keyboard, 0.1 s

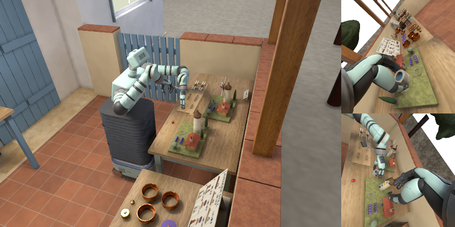R -58 830 1325, 0 100 0, 90 0 43, 23, tips 12 21 105, 20 57 105, 6 57 105. L 45 1038 1456, 0 99 -17, -2 17 99, 30, tips 11 -17 104, 19 -59 105, 6 -60 105. Base. Camera 1231, -3 60 80, 100 4 0

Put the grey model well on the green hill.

L> a1 f16 s17 e1 x15
